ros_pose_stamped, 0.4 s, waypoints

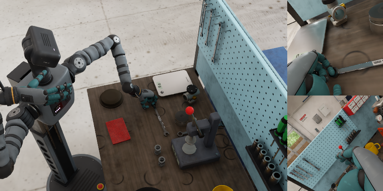R 258 -94 637, 6 98 -18, 100 -7 -4, 96, tips 15 -12 123, 21 106 124, 4 106 125, -13 107 122, -28 104 102. L 367 389 1, 19 -8 -98, -43 -90 -1, 12, tips 18 -28 107, 17 -66 108, 6 -43 74, -10 -40 66, -21 -39 59. Camera 921 -593 1481, -33 54 -77, 86 50 -2
right_pose: {position: {x: 0.2577, y: -0.0938, z: 0.6366}, orientation: {x: -0.570, y: -0.513, z: -0.458, w: 0.450}}
right_gripper: {position: 0.0960}
right_thumb: {thumb_x: 0.0149, thumb_y: -0.0120, thumb_z: 0.1231}
right_index: {index_x: 0.0211, index_y: 0.1056, index_z: 0.1242}
right_middle: {middle_x: 0.0039, middle_y: 0.1063, middle_z: 0.1253}
right_ring: {ring_x: -0.0126, ring_y: 0.1067, ring_z: 0.1216}
right_little: {little_x: -0.0282, little_y: 0.1043, little_z: 0.1022}
left_pose: {position: {x: 0.3665, y: 0.3890, z: 0.0008}, orientation: {x: 0.969, y: -0.222, z: 0.104, w: 0.016}}
left_gripper: {position: 0.0115}
left_thumb: {thumb_x: 0.0179, thumb_y: -0.0279, thumb_z: 0.1069}
left_index: {index_x: 0.0174, index_y: -0.0656, index_z: 0.1078}
left_middle: {middle_x: 0.0065, middle_y: -0.0434, middle_z: 0.0742}
left_ring: {ring_x: -0.0098, ring_y: -0.0400, ring_z: 0.0657}
left_little: {little_x: -0.0215, little_y: -0.0393, little_z: 0.0595}

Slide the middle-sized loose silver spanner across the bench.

right_pose: {position: {x: 0.2582, y: -0.0939, z: 0.6365}, orientation: {x: -0.570, y: -0.513, z: -0.458, w: 0.450}}
left_pose: {position: {x: 0.3504, y: 0.3889, z: -0.0016}, orientation: {x: 0.961, y: -0.257, z: 0.101, w: 0.026}}
left_gripper: {position: 0.0119}
left_thumb: {thumb_x: 0.0179, thumb_y: -0.0280, thumb_z: 0.1069}
left_index: {index_x: 0.0176, index_y: -0.0657, index_z: 0.1078}
left_middle: {middle_x: 0.0057, middle_y: -0.0436, middle_z: 0.0739}
left_ring: {ring_x: -0.0098, ring_y: -0.0400, ring_z: 0.0653}
left_little: {little_x: -0.0213, little_y: -0.0394, little_z: 0.0595}
